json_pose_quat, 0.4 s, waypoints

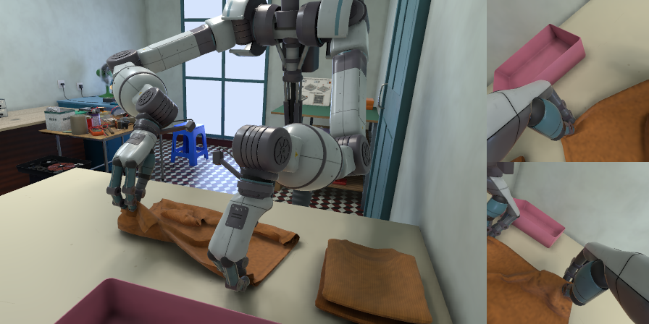R 752 -45 918, 20 4 -98, 95 25 20, 0, tips 22 50 151, 30 70 154, 6 70 153. L 759 249 846, -30 -2 -95, -95 -8 30, 0, tips 21 -47 154, 31 -63 155, 6 -61 155. Base. Camera 1207 520 1245, -82 -49 -31, -52 85 3
{"right": {"position": [0.752, -0.045, 0.918], "rotation": [0.065, 0.609, 0.786, 0.078], "gripper": 0.000, "thumb": [0.022, 0.050, 0.151], "index": [0.030, 0.070, 0.154], "middle": [0.006, 0.070, 0.153]}, "left": {"position": [0.759, 0.249, 0.846], "rotation": [0.110, 0.727, -0.670, -0.106], "gripper": 0.000, "thumb": [0.021, -0.047, 0.154], "index": [0.031, -0.063, 0.155], "middle": [0.006, -0.061, 0.155]}, "base": [0.000, 0.000, 0.000]}

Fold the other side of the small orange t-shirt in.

{"right": {"position": [0.748, -0.044, 0.918], "rotation": [0.070, 0.623, 0.775, 0.081], "thumb": [0.023, 0.059, 0.148], "index": [0.029, 0.063, 0.151], "middle": [0.006, 0.068, 0.152]}, "left": {"position": [0.756, 0.256, 0.859], "rotation": [0.089, 0.730, -0.672, -0.087], "thumb": [0.023, -0.065, 0.148], "index": [0.029, -0.050, 0.150], "middle": [0.006, -0.057, 0.152]}, "base": [0.000, 0.000, -0.001]}
